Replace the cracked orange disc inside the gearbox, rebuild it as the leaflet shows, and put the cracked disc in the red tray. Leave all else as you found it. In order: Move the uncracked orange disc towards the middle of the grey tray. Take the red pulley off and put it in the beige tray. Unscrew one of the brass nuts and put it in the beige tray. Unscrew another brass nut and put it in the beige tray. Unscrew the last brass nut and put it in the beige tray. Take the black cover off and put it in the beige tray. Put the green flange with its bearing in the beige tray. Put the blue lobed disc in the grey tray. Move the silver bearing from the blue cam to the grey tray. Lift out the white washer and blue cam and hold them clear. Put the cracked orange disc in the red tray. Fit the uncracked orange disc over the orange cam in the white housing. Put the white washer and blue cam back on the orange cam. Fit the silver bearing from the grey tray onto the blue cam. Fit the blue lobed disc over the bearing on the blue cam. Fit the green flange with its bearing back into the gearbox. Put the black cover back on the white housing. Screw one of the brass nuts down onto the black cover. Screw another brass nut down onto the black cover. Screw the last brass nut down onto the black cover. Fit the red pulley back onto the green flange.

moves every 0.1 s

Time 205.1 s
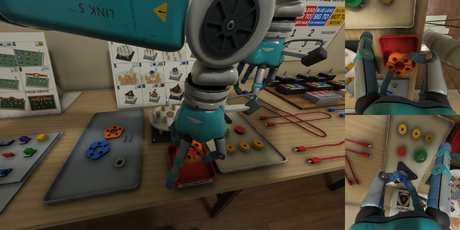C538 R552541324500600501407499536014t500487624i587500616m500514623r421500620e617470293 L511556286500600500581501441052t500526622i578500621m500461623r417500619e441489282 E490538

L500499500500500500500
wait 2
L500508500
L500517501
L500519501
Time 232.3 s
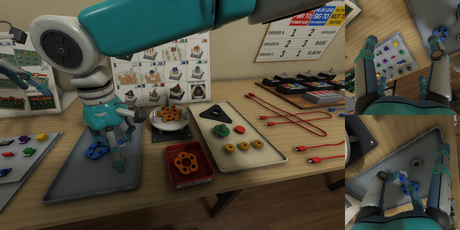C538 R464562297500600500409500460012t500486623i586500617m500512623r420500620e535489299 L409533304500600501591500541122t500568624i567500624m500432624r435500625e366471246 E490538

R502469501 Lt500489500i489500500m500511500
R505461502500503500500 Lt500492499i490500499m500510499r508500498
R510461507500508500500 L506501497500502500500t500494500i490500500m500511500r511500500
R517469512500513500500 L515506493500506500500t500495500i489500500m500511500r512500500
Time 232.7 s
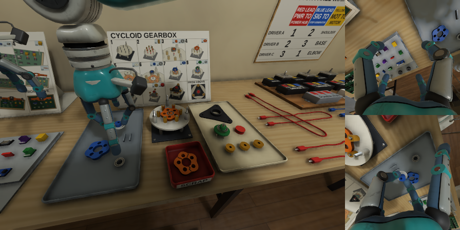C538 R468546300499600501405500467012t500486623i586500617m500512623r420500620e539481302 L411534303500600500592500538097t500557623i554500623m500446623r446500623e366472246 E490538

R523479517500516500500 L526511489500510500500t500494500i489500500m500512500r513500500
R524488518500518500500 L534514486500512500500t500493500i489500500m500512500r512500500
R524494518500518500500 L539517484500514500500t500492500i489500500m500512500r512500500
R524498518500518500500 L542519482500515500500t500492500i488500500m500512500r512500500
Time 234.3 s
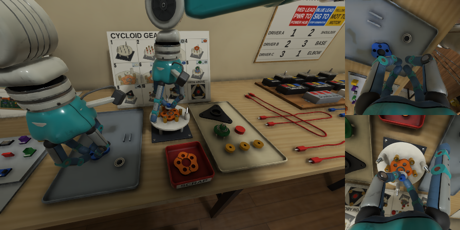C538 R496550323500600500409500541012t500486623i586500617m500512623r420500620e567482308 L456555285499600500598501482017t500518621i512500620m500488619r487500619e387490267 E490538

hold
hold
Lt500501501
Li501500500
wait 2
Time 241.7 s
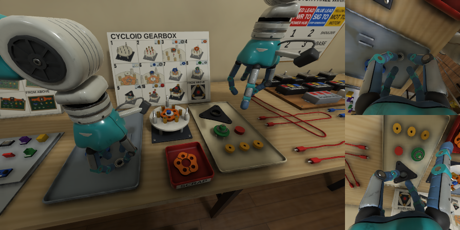C538 R551541324500600501410499543021t500483623i589500615m500517624r408500613e615471295 L467562287499600500598501482031t500523623i522500623m500478623r478500623e398496272 E490538

R510499499
hold
hold
L497506502
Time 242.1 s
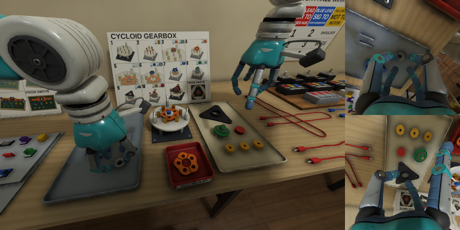C538 R552541323500600500410500543021t500483623i589500615m500517624r408500613e617470293 L467563287499600500598501482031t500523623i522500623m500478623r478500623e398496272 E490538

L495513505
L496515504
R500498500 L499513501
L500509499
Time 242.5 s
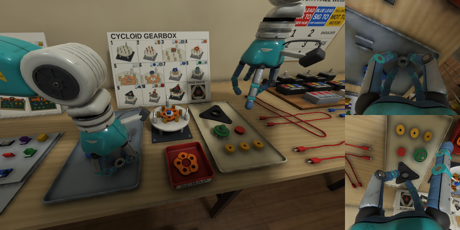C538 R552541324500600500410500543021t500483623i589500615m500517624r408500613e617470293 L466569289499600500598501482031t500523623i522500623m500478623r478500623e398499270 E490538

L500506499
L500503499
R500499499
L500501499500500500500
hold
Lt500496500i497500500m500504500r504500500
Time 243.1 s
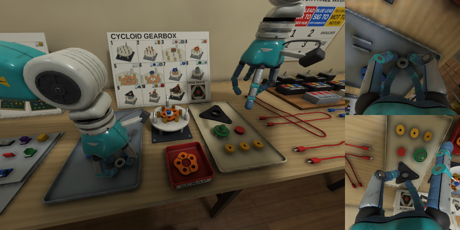C538 R552541324500600500410500543021t500483623i589500615m500517624r408500613e617470293 L466570289500600500598500482031t500522623i522500623m500478623r478500623e398500270 E490538

Lt500495500i496500500
Lt500495500i496500500m500505500r505500500
Lt500494500i495500500m500506500r505500500
Lt500494500i495500500r505500500
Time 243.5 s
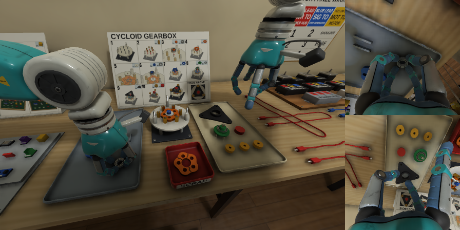C538 R552541323500600500410500543021t500483623i589500615m500517624r408500613e617470294 L466570289499600501598501482026t500518624i518500623m500479624r482500623e398500270 E490538

Lt500494499i495500500m500507499r503500500
Lt500499499i500500499m500508499r500500499
Lr500500499
Lm500508499
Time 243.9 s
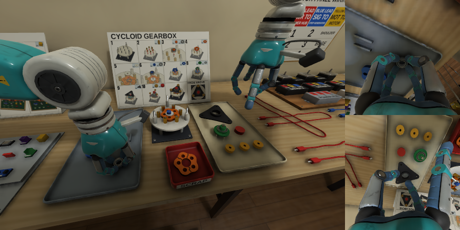C538 R552541323500600500410500543021t500483623i589500615m500517624r408500613e617470294 L465570289499600501598501482022t500516624i518500623m500481624r482500623e398500270 E490538

Lm500508499
hold
Lt500495498i495500498m500509496r506500497
Lt500491496i488500495m500515492r512500494
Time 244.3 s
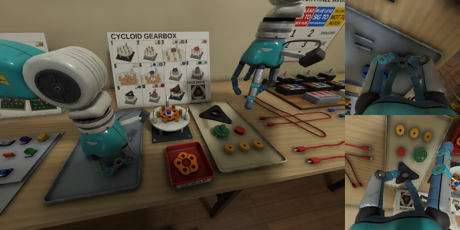C538 R552541323500600500410500543021t500483623i589500615m500517624r408500613e617471294 L465570289498600501598502482022t500517623i518500623m500482625r483500623e398500270 E490538

Lt500488494i484500492m500520489r517500492
hold
L501498499i486500493m500518491r515500493
L501495499i488500494
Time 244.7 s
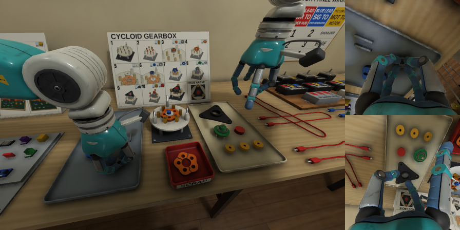C538 R552541323500600500410500543021t500483623i589500615m500517624r408500613e617470294 L466570289499600501598501482015t500513622i514500621m500484623r486500621e398499270 E490538

L501492499t500497498i491500496m500512494r509500495
L500488499t500496497i490500495m500513493r511500494
L500485499t500495497i489500494m500514492r512500493
L500485499t500494497i488500494m500515492r513500493
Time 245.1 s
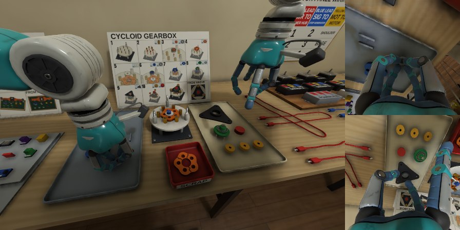C538 R552541323500600500410500543021t500483623i589500615m500517624r408500613e617470293 L466565289500600500598501482011t500511621i514500621m500486622r487500622e397497271 E490538

L500490500
hold
hold
hold
Rt500497501i503500498m500503501r498500498
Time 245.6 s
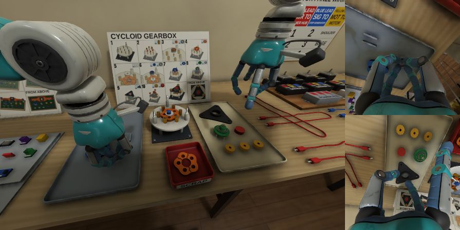C538 R552541323500600500410500543021t500483623i589500615m500517624r408500613e617470293 L466563289499600500598501482011t500511621i514500621m500486622r487500622e397496271 E490538

Rt500484505i498500501m500516504r503500502
Rt500464505i491500505m500536504r510500506
Rt500456500i485500508m500547499r515500508
Rt500461495i487500507m500541496r513500506
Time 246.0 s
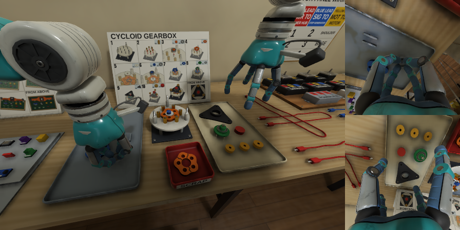C538 R552541323500600500410500543084t500450629i581500619m500547628r420500621e617470293 L466563289500600500598501482011t500511621i514500621m500486622r487500622e397496271 E490538

Rr507500503
Rr501500500
Rm500504498r498500498
Ri499500500r497500497
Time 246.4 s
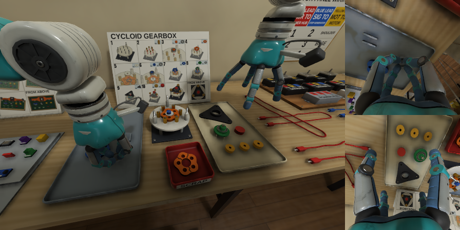C538 R552541323500600500410500543126t500428623i573500623m500572624r431500626e617470293 L466563289500600500598501482011t500511621i514500621m500486622r487500622e397496271 E490538

R500499499500501500500t500507500i493500500m500495499r502500497 L502496500
R500499499500506500500t500513500i488500500m500489500r509500497 L505489504500502500500
R500499499500511500500t500512500i489500500m500488500 L509480510500503500500
R500498500500512500500t500509500i490500500m500489500r509500499 L513472514500504500500
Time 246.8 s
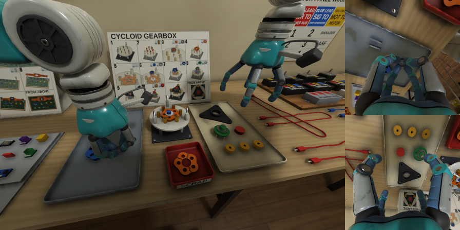C538 R552541323500600500414500550110t500439623i562500624m500562624r438500624e617471293 L468559291500600500598500479011t500511621i514500621m500486622r487500622e399494273 E490538

R500498500500511500500t500506500i490500500m500489500r511500500e499496501 L516469517500506500500
Rt500504500i490500500m500489500r512500500 L521468522500508500500
Rt500504500i490500500m500489500r511500500 L525471527500509500500
Rt500506500i490500500m500489500r511500500 L529477531500511500500
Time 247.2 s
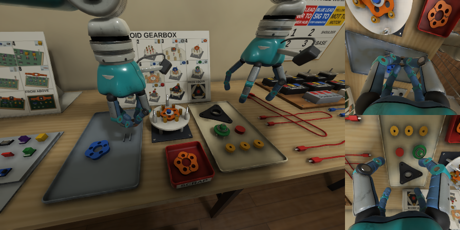C538 R552540324500600500419500559088t500446624i550500624m500548623r452500623e617469294 L479544302500600500594500467011t500511621i514500621m500486622r487500622e408486279 E490538

R501499499t500507500i489500500m500489500r512500500 L531485533501513500500
Rt500508500i489500500m500488500r512500500 L531493533501514500500
Rt500508500i488500500m500488500r512500500 L530498532500514500500
Rt500508500i489500500m500495500r505500500 L527499528500512500500
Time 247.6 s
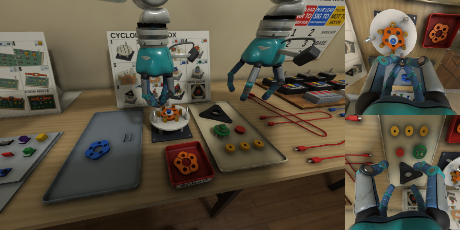C538 R552540324500600500419500559065t500456624i537500624m500535624r466500623e617469294 L492542317500600499585500448011t500511621i514500621m500486622r487500622e426482283 E490538

Rt500511500i494500500m500494500r505500500 L521502523501510500500
Rt500512499i496500499 L513509515501506500500
Rt500503499i493500498m500492498r507500498 L507512507501503500500
Rt500501500i498500500m500499500r501500500 L503507502
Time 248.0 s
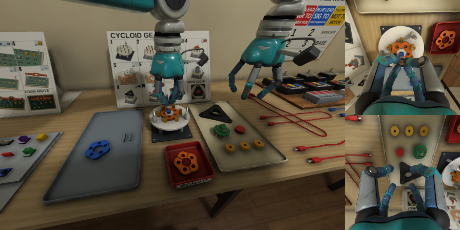C538 R552540324500600500419500558050t500466623i529500623m500529623r471500623e617469294 L497546323499600500581500441011t500511621i514500621m500486622r487500622e437483284 E490538

Rt500502499i498500499m500498499r502500499
Rt500507499i494500499m500494499r506500499 L500499499
Rt500501500i502500500m500502500r499500500
Rt500501501i503500501
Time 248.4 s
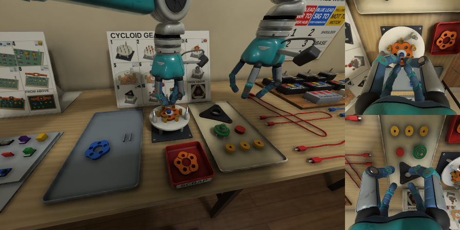C538 R552540324500600500419500558044t500470622i527500622m500527622r473500622e617469294 L497546323500600500581501441011t500511621i514500621m500486622r487500622e437484284 E490538

Rm500504501r496500501
hold
hold
L500504500
L499509500
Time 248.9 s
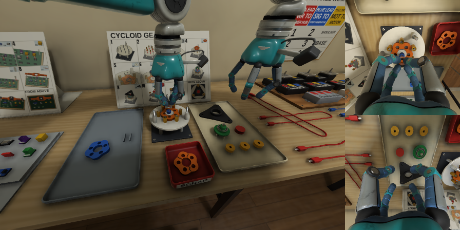C538 R552540324500600500419500558048t500469623i531500623m500531623r470500623e617469294 L497546323500600500581501441011t500511621i514500621m500486622r487500622e437484283 E490538

L500509500
L500507499
L500505499
L500504499
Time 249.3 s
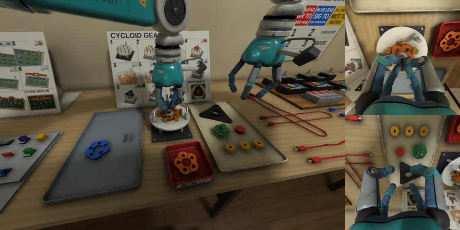C538 R552540324500600500419500558048t500469623i531500623m500531623r470500623e617469294 L497550323499600500581501441011t500511621i514500621m500486622r487500622e437486283 E490538

L501503500
hold
L500499499
L499499499
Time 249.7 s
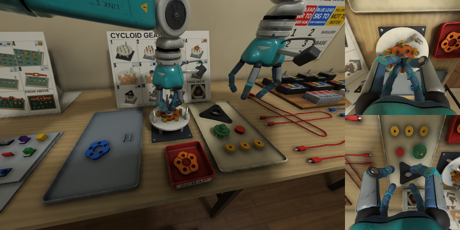C538 R552540324500600500419500558048t500469623i531500623m500531623r470500623e617469294 L497552323499600500581501441011t500511621i514500621m500486622r487500622e438487283 E490538

hold
L500499498
L501499499
hold
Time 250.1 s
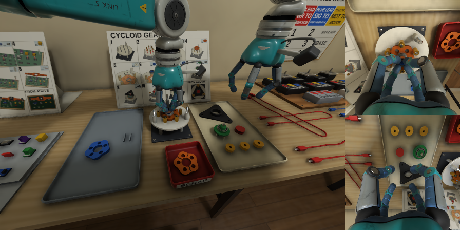C538 R552540324500600500419500558048t500469623i531500623m500531623r470500623e617469294 L497552323500600500581501441011t500511621i514500621m500486622r487500622e438487283 E490538

hold
L499498499
L500499499
hold
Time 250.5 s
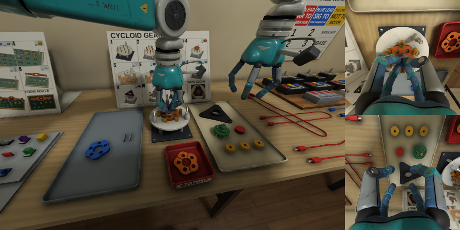C538 R552540324500600500419500558048t500469623i531500623m500531623r470500623e617469294 L497552323500600500581501441011t500511621i514500621m500486622r487500622e438487283 E490538

hold
L500499499
hold
L500499499
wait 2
L500500499
L500502499
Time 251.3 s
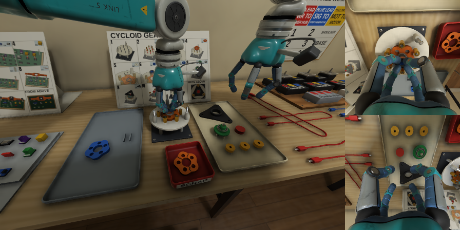C538 R552540324500600500419500558048t500469623i531500623m500531623r470500623e617469294 L497553323500600500581501441011t500511621i514500621m500486622r487500622e438487283 E490538

L500502499
L500501499
L500500499
hold
hold
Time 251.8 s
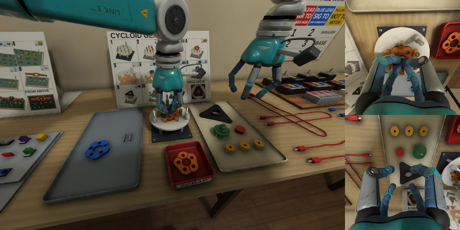C538 R552540324500600500419500558048t500469623i531500623m500531623r470500623e617469294 L497554323500600500581501441011t500511621i514500621m500486622r487500622e438488283 E490538

hold
hold
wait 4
L500500500m500514492r512500493
Lt500499499i494500497m500507496r506500497
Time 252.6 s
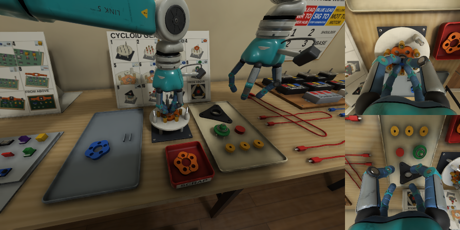C538 R552540324500600500419500558048t500469623i531500623m500531623r470500623e617469294 L497554323499600500581501441011t500511621i514500621m500486622r487500622e438488283 E490538

Lt500507501i503500500m500497499r497500500
Lt500511503i508500502m500492501r491500502
Lt500511503i509500502m500490502r490500502
L500499499i509500502m500493502r490500502
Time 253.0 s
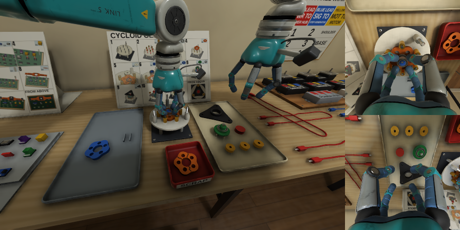C538 R552540324500600500419500558048t500469623i531500623m500531623r470500623e617469294 L497554323499600500581501441029t500521623i520500623m500479623r479500623e438488283 E490538

Lt500502500i504500500r496500500
Li501500500m500499500r499500500
L500497499r501500500
L500494500
L500489501
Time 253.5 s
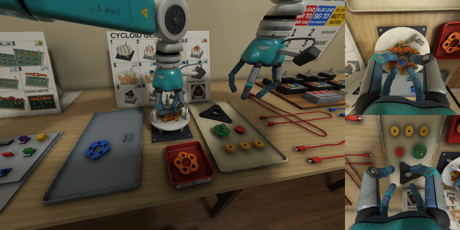C538 R552540324500600500419500558048t500469623i531500623m500531623r470500623e617469294 L497553323500600500581501441031t500522623i523500623m500478623r477500623e438487283 E490538

L499483500
L496478498
L488476495
L476479491
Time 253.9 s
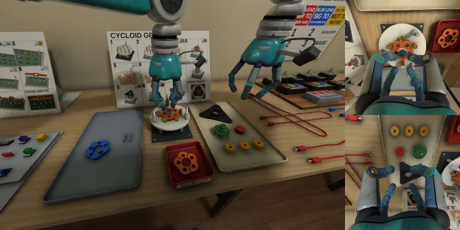C538 R552540324500600500419500558048t500469623i531500623m500531623r470500623e617469294 L494545323500600500581501441031t500522623i523500623m500478623r478500623e434483284 E490538

L464487488
L456494485
L453497484
L453497484
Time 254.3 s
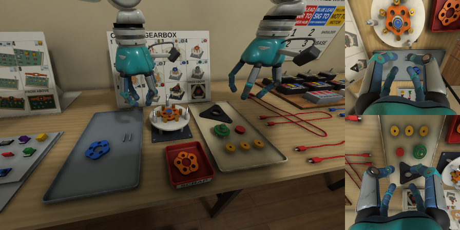C538 R552540324500600500419500558048t500469623i531500623m500531623r470500623e617469294 L476541317500600501581501441031t500522623i523500623m500478623r478500623e414481281 E490538

L453497484
L454496484
L457496485
L462497487
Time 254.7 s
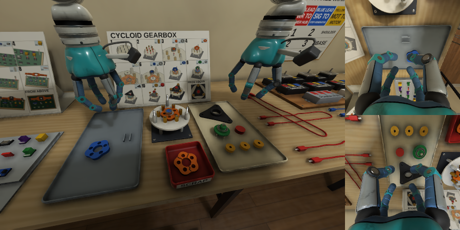C538 R552540324500600500419500558048t500469623i531500623m500531623r470500623e617469294 L459541311500600501581501441031t500522623i523500623m500478623r478500623e394479274 E490538

L469498489
L477498492
L488498495
hold
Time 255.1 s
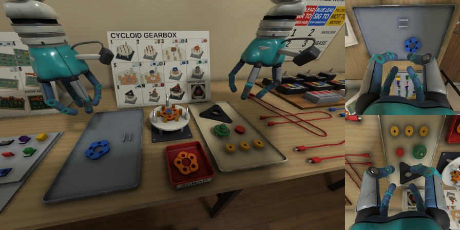C538 R552540324500600500419500558048t500469623i531500623m500531623r470500623e617469294 L446540307500600501581501441031t500522623i523500623m500478623r478500623e386478268 E490538

hold
hold
Lt500504501i506500502m500496501r494500502
Lt500518504i526500505m500482504r477500504
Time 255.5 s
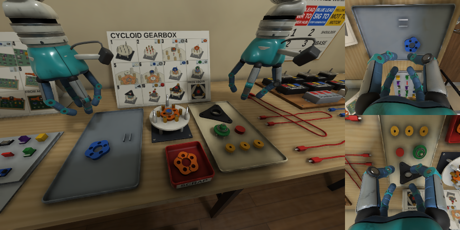C538 R552540324500600500419500558048t500469623i531500623m500531623r470500623e617469294 L446540307499600501581501441036t500525624i526500624m500476624r475500625e386478268 E490538

Lt500536504i549500499m500464504r455500500
Lt500542499i557500490m500457499r438500487
Lt500531496i543500486m500466496r449500483
Lt500517495i529500484
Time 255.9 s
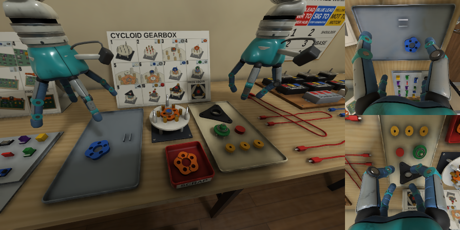C538 R552540324500600500419500558048t500469623i531500623m500531623r470500623e617469294 L446540307499600501581501441117t500566625i580500620m500436626r418500619e386478268 E490538

Lt500507498r487500490
Li510500493
Lt500501500m500500499r497500497
L500504497500491500500t500488500m500509499
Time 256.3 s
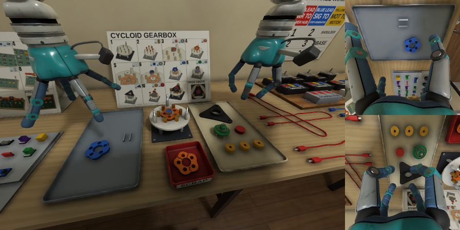C538 R552540324500600500419500558048t500469623i531500623m500531623r470500623e617469294 L446540307499600501582501442126t500572623i596500609m500429624r408500612e386478268 E490538

L501513494500477500500m500511500
L501520490500466500500t500489499m500510499
L501523489500460500500t500493499m500510499
L501525488500456500500t500494500m500511500
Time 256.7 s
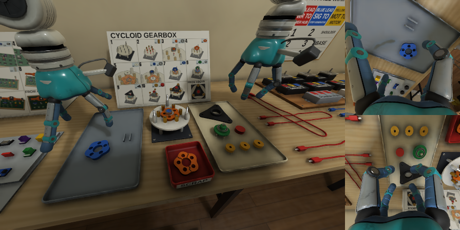C538 R552540324500600500419500558048t500469623i531500623m500531623r470500623e617469294 L446550303499600500600501492101t500558623i596500609m500443623r407500611e385484267 E490538

L501526488501455500500t500495500m500512500
L501524488501458500500t500494500m500512500
L501520490500463500500t500494500m500512500
L501513493500474500500t500493500m500505500
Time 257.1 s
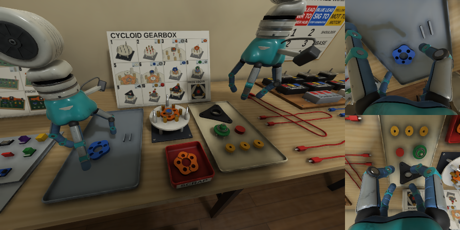C538 R552540324500600500419500558048t500469623i531500623m500531623r470500623e617469294 L447560299500600500587500549080t500550623i596500609m500457623r407500611e385493264 E490538

L500505496500489500500t500492500m500505500
Lt500492500m500504500
Lt500492500
L500499500500500500500t500499500m500506499
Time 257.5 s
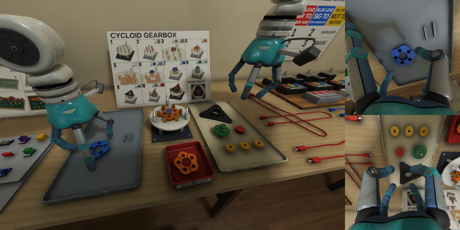C538 R552540324500600500419500558048t500469623i531500623m500531623r470500623e617469294 L447561299500600500585500553067t500541623i596500609m500461623r407500611e385494264 E490538

Lt500495499i498500502m500511498r499500499
Lt500497500i500500499m500503500r497500497
L500498499t500498500m500496501r498500498
Lm500494501r498500498
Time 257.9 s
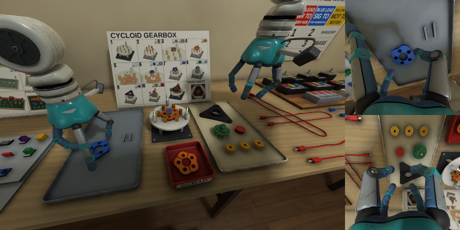C538 R552540324500600500419500558048t500469623i531500623m500531623r470500623e617469294 L447561299500600500585500553061t500538623i594500611m500464623r408500612e385494264 E490538

Li503500497
Li503500497r498500498
L500503498r498500498
L500511497501499500500
L500515497
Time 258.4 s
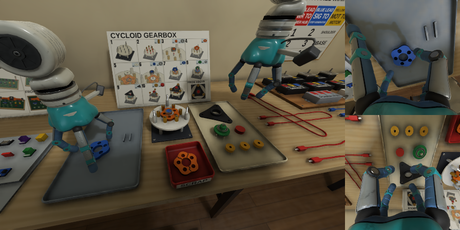C538 R552540324500600500419500558048t500469623i531500623m500531623r470500623e617469294 L447564298500600500584500554064t500539623i593500611m500462623r410500614e385496263 E490538

L500514498r496500497
L500511498
L500507499
L500503500r497500497
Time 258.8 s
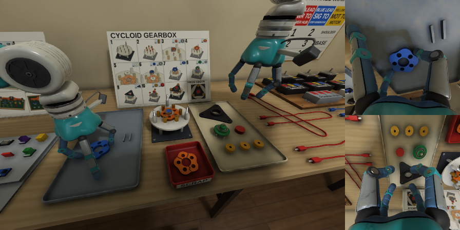C538 R552540324500600500419500558048t500469623i531500623m500531623r470500623e617469294 L446569298500600501584500554064t500539623i593500611m500462623r407500612e386498262 E490538

Lr497500497
L500500499r497500497
hold
Lt500499500i503500497m500501500
Lt500495500m500505500
hold
